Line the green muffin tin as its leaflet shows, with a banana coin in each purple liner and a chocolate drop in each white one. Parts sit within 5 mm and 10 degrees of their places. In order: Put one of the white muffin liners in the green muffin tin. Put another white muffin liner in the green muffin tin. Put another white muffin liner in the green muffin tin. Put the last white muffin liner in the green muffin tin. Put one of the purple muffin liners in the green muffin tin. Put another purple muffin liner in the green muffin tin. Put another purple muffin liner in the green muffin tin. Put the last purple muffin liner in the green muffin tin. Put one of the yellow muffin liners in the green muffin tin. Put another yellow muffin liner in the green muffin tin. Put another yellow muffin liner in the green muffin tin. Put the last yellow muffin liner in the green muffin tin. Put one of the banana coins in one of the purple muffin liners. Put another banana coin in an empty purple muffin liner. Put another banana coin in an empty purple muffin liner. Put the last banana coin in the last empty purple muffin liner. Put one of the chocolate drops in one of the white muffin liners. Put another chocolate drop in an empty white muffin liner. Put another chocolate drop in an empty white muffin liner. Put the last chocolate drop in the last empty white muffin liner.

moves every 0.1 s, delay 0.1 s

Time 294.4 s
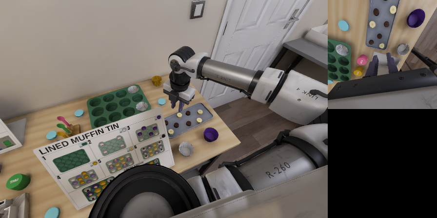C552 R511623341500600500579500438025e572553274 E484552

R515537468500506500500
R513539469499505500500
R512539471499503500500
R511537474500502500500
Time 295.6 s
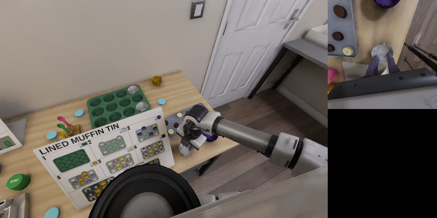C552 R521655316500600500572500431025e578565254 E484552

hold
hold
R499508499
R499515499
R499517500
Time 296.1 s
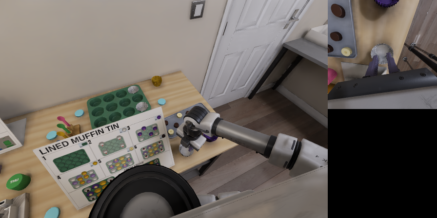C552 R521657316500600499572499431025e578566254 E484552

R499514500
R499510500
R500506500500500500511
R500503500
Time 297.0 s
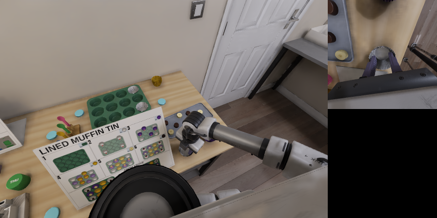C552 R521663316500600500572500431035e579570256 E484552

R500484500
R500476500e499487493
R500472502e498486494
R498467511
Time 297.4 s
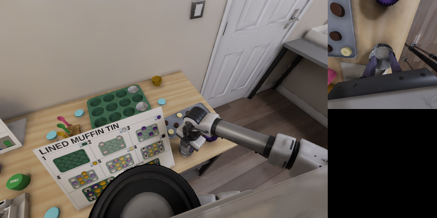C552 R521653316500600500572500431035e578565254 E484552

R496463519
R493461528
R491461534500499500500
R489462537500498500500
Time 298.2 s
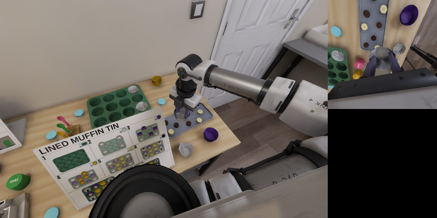C552 R513623343500600499575500434035e572552273 E484552

R477499547500494500500
R474508547500492500500
R473511546501491500500
R470513544501491500500
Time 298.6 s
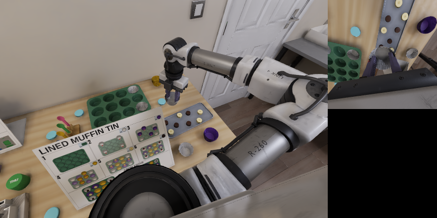C552 R502623365500600499582500443035e561554299 E484552

R467513542501490500500
R464513540501489500500
R461513536501488500500
R458513532501487500500
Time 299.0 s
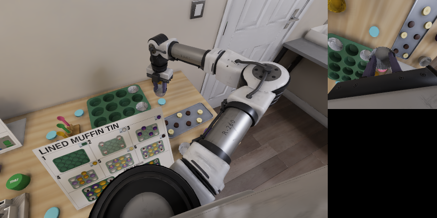C552 R486628383500600499590500457035e546560317 E484552

R455513529501487500500
R453513526501487500500
R451513521501487500500
R450513517501488500500
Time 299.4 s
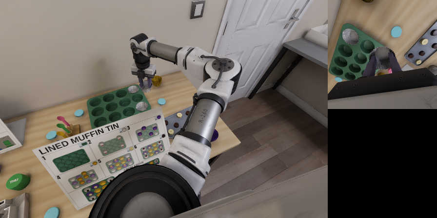C552 R466634394500600500597500476035e528566330 E484552

R448513513500489500500
R447512509500489501500
R447512505501490501500
R447512501501491500500
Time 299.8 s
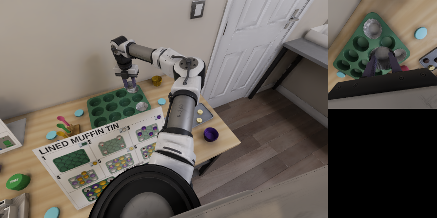C552 R443639398500600499600500492035e508571338 E484552

R446512498501492500500
R447512496501493500500
R447511494500494500500
R447511491500496500500
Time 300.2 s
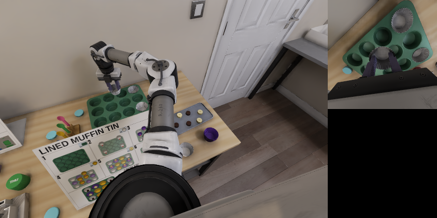C552 R419644397500600499600500503035e488575340 E484552

R448512489501497501500
R453511489501498501500
R460511489500498500500
R470509491
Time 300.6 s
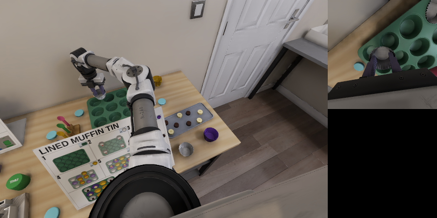C552 R401649393500600500600500506035e474578339 E484552

R479508494
R488506496
R493504498
hold
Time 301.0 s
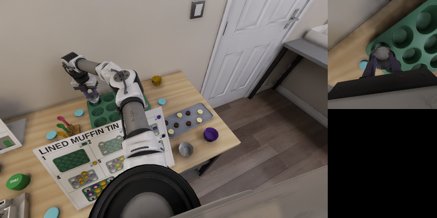C552 R393652391500600500600500507035e464581337 E484552

R499500500
hold
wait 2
Re499495500
Re499488500
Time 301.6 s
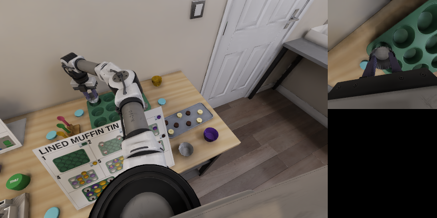C552 R392652391500600500600500507035e463581337 E484552

hold
Re494482498
R500500500e491476497
Re493479496
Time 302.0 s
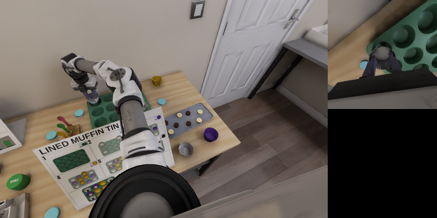C552 R392653390500600500600500507035e462576336 E484552

Re493486497
hold
hold
hold
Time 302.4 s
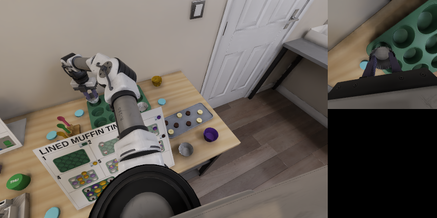C552 R392653391500600500600500507035e459570335 E484552

R500506500
R500513499
R500519499
R500521500
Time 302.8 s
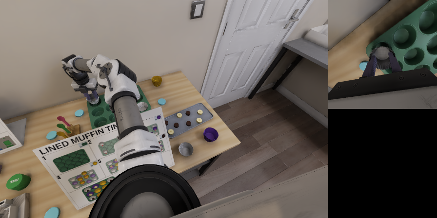C552 R392656390500600500600500507035e459573335 E484552

R500518501
R500513500
R500509500
R500505500
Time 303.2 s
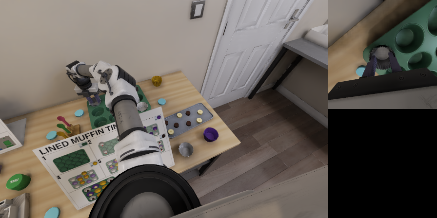C552 R392663390500600500600500507035e458577335 E484552

R500503500
hold
hold
R500500500500500500490
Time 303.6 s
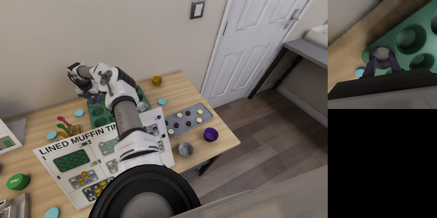C552 R392664390500600500600500507035e457578335 E484552

hold
hold
hold
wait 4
R500492500
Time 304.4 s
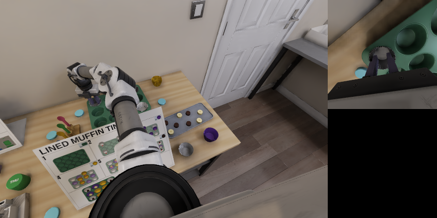C552 R392664390500600500600500507025e457578335 E484552

R501484500e503486500
R507479500
R515477500
R527479502500501500500
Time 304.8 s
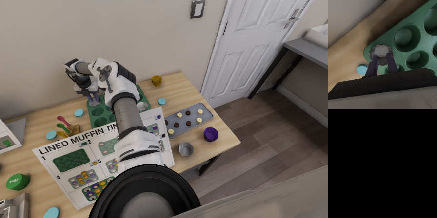C552 R394657390500600500600500507025e462570336 E484552

R538482502500502500500
R547484500500503500500
R551485498500504500500
R553485497499505500500e551480500
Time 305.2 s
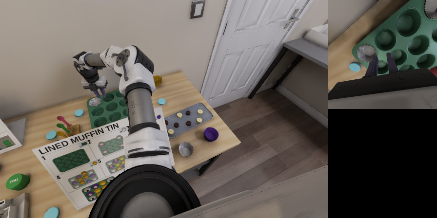C552 R411649390500600501600500504025e481558338 E484552

R553485495499506500500e553484497
R553486493499508500500e554488494
R552485490500509500500e552489491
R551485488500510500500e552492488
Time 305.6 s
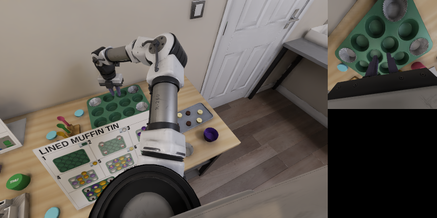C552 R435643388499600500600501493025e505552335 E484552

R551485486499511500500e550491484
R550486483499511499500e550495481
R549486481499512499500e550500479
R548486479500512500500e550501475
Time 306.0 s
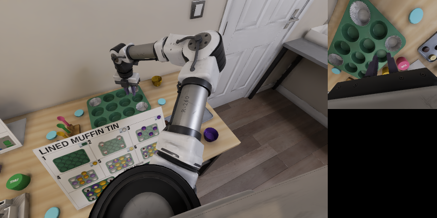C552 R456636381500600500597500477025e527550327 E484552

R547485476500512500500e549504472
R545485473499513500500e545502469
R544486471499513500500e543504466
R543486469499512499500e539500463
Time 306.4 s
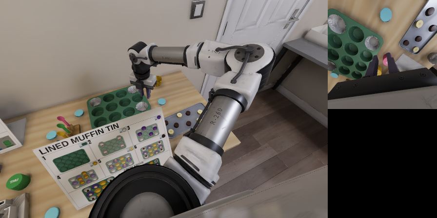C552 R474630371499600501592501461025e543550317 E484552

R541485467499511499500e535494459
R539485464499511500500e534501457
R537486463499511500500e533504454
R536489461500509500500
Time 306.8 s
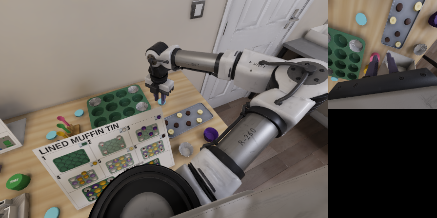C552 R494623355500600500582501443025e563551293 E484552

R534493459499508500500
R532501457499507500500
R530511458499506500500
R525526462499505500500
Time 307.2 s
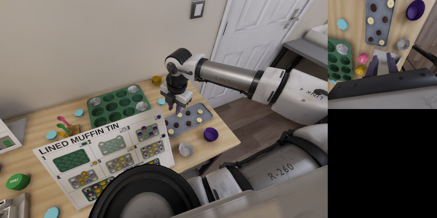C552 R509621336500600501575501434025e572550270 E484552

R520537468
R516544474500501500500
R513547478500501500500
R510544480
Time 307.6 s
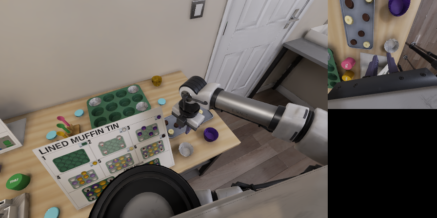C552 R517638323499600501573501431025e577558257 E484552

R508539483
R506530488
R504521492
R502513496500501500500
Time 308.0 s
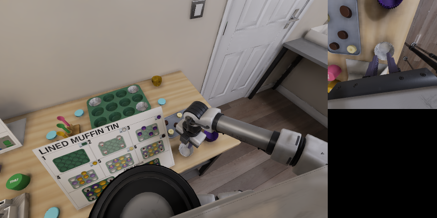C552 R520653316499600500572501431025e578565254 E484552

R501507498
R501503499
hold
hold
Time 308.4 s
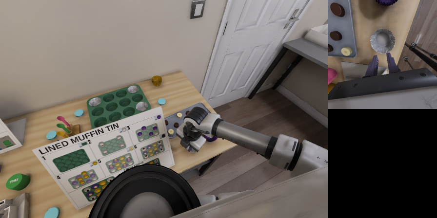C552 R521656315499600500572501430025e578566253 E484552

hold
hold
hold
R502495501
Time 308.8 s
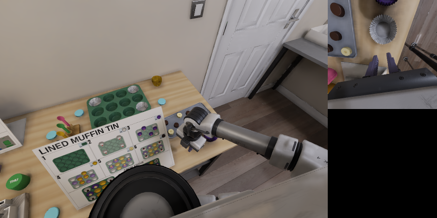C552 R521656316499600500572501430025e578566253 E484552

R505491503
R509487506
R513486509
R518495511
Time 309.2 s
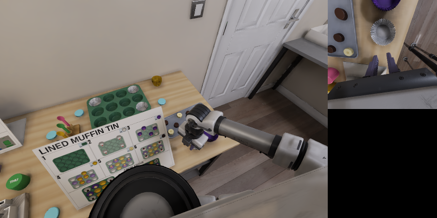C552 R523653317499600500572501430025e578563252 E484552

R519506512
R514512509
R508512505
R504509502
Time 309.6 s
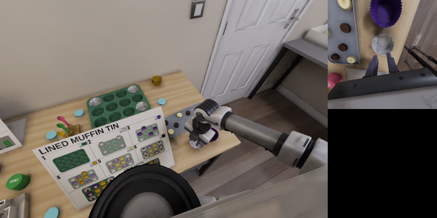C552 R530654321499600500572501430025e578564251 E484552

R501505501
hold
hold
R500500500
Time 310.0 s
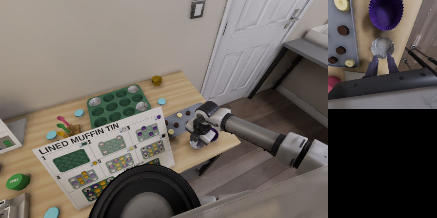C552 R531656322499600500572501430025e578565252 E484552

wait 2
R507505504500500499500
R513510508
R510513506
R504515502
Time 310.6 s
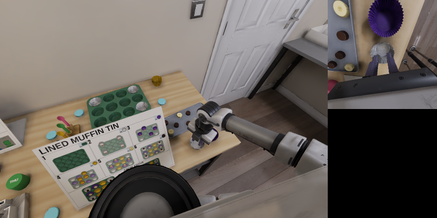C552 R535660324500600500572500430025e578567253 E484552

R500512500
R500508500499500500511
R500504500
hold
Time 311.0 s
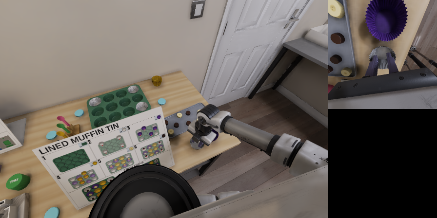C552 R535664324500600499572499430025e579569254 E484552

hold
hold
hold
hold
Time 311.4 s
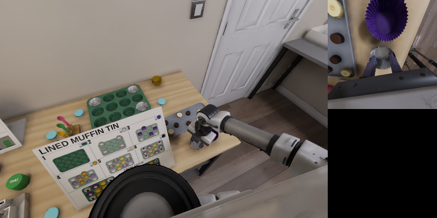C552 R535664324500600499572499430035e579569254 E484552

hold
R500493500
R500485500
R500478500
R498473502e499487495
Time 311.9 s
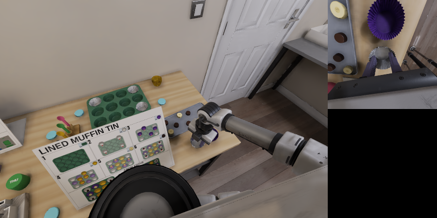C552 R535660324500600499572499430035e578567254 E484552

R494468506e498486500
R489464511
R482462517500499500500
R477462522
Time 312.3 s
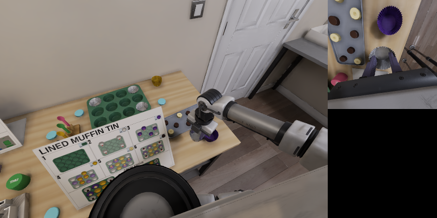C552 R531645328500600500572499431035e577560254 E484552

R475463524500499500500
R473464525500498500500
R471466525500498500500
R468470524500497500500
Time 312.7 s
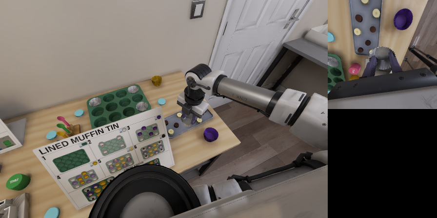C552 R520629338500600500574499432035e574553267 E484552

R463480525500496500500
R459491527500496500500
R457502526500495500500
R456510523500494500500
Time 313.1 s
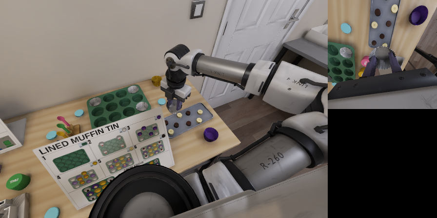C552 R501622351501600499578499437035e565549290 E484552

R455513521501494501500
R454513519501494501500
R453514515500493500500
R452514513500493500500
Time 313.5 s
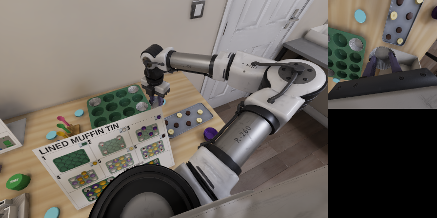C552 R481628359501600499584499445035e553553309 E484552

R451514510501493500500
R451514507501493500500
R451513504500494501500
R451513502500494501500
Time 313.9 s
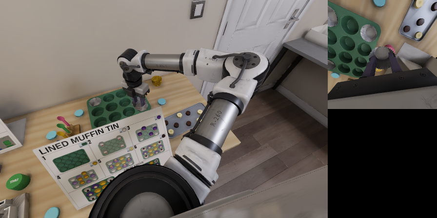C552 R460634363501600499589499454035e538557323 E484552

R450514499501494500500
R450513497501495500500
R451513495500495501500
R451514492500496501500
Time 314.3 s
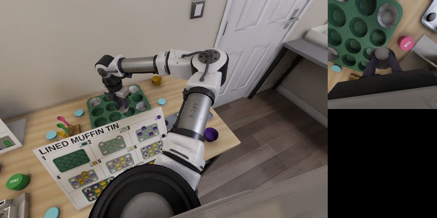C552 R440639362501600500592499461035e525560331 E484552

R452514490500497500500
R453515488500497500500
R459517488
R466518489
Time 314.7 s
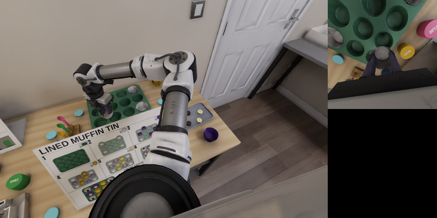C552 R418647357501600499594499465035e503567339 E484552

R476517492
R484514495
R491509497
R496505498
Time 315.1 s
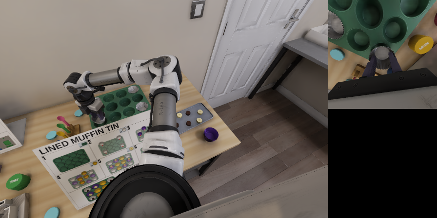C552 R410653354501600499594499465035e495571340 E484552

R499502499501499500500
R500501500
hold
hold
hold
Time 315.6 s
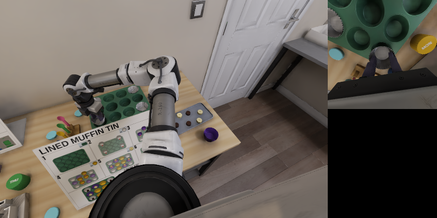C552 R409654354501600500594499466035e494571340 E484552

R499505501500500501500
R498511502
R499516501
R499518500
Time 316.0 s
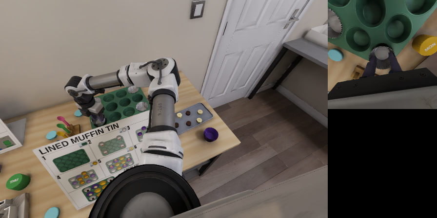C552 R409658355500600500594500466035e494573340 E484552

R500516500
R500512500
R500508500
R500505500
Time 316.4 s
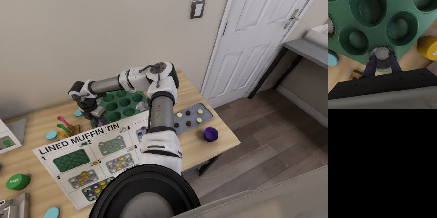C552 R409664355500600500594500466035e493576340 E484552

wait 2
R500500500500500500490
hold
R500501500
hold
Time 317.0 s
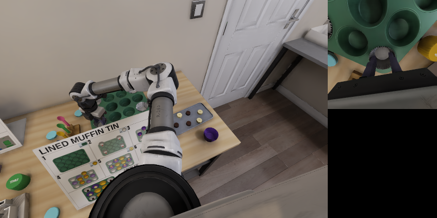C552 R409664355500600500594500466030e493577340 E484552

R500501500500500500496
hold
hold
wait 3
R500492500
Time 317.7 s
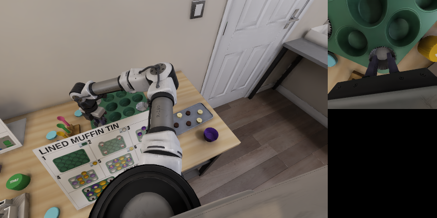C552 R409664355500600500594500466026e493577340 E484552

R501484500
R505478502
R511476505
R522475511
